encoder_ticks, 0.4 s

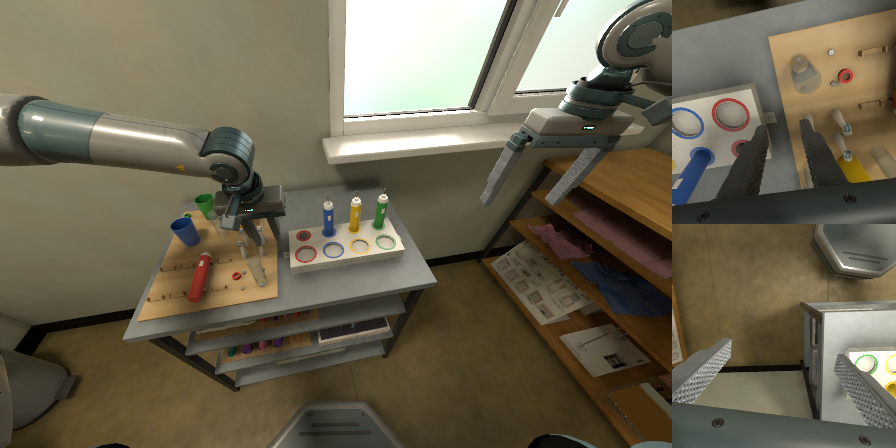R joints 110 65 -85 112 -73 108 -129, 498 -388 1039, 0 0 -100, 0 100 0, 128. L joints 110 40 -107 128 -92 77 -85, 520 165 896, 20 1 -98, -13 99 -2, 40. Torso joints 594. Base. Camera 137 -2 1323, 71 -1 -70, -2 -100 0
3303,2783,1082,3324,1223,3277,578,128,3299,2499,826,3501,1000,2924,1076,40,594,0,0,2048

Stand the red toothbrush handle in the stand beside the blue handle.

3302,2783,1082,3324,1222,3277,578,128,3281,2623,829,3372,1226,3008,806,37,595,0,0,2048
